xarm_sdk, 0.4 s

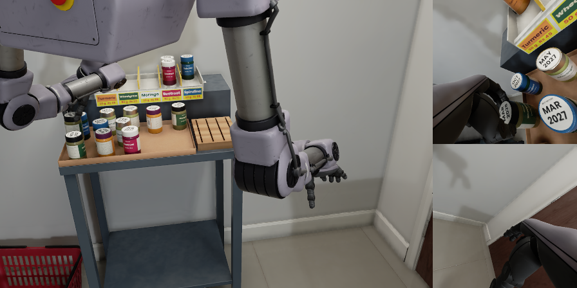R 513 -245 741, 18 -21 -96, 98 -6 20, 96, tips 15 -12 123, 26 105 124, 5 106 125, -16 106 122, -40 102 103. L 306 498 901, -41 11 -91, -26 -96 0, 41, tips 14 -19 124, 23 -75 125, 5 -75 125, -11 -40 61, -27 -38 56. Base. Camera -425 -476 1365, 76 46 -45, 51 -86 -2
right.set_servo_cartesian([513.4, -244.9, 741.3, 168.4, 11.0, 84.4])
right.set_gripper_position(850)
right.move_thumb(15.0, -12.0, 123.1)
right.move_index(25.9, 105.4, 124.4)
right.move_middle(5.0, 106.3, 125.3)
right.move_ring(-16.1, 106.2, 121.7)
right.move_little(-39.7, 102.0, 103.2)
left.set_servo_cartesian([306.5, 497.6, 901.3, 179.7, 24.9, -15.3])
left.set_gripper_position(366)
left.move_thumb(14.3, -18.6, 123.9)
left.move_index(23.1, -75.5, 125.2)
left.move_middle(5.0, -74.5, 124.5)
left.move_ring(-11.4, -40.3, 61.3)
left.move_little(-27.2, -37.8, 55.6)
base.move(0.0, 0.0, 0.0)

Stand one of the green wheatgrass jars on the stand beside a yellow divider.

right.set_servo_cartesian([513.5, -244.7, 741.3, 168.4, 11.0, 84.4])
left.set_servo_cartesian([306.3, 499.9, 970.9, 180.1, 25.0, -25.9])
left.set_gripper_position(240)
left.move_thumb(16.1, -30.8, 122.5)
left.move_index(22.1, -68.1, 124.3)
left.move_middle(5.0, -68.6, 123.8)
left.move_ring(-11.4, -40.8, 58.0)
left.move_little(-27.2, -38.3, 53.1)
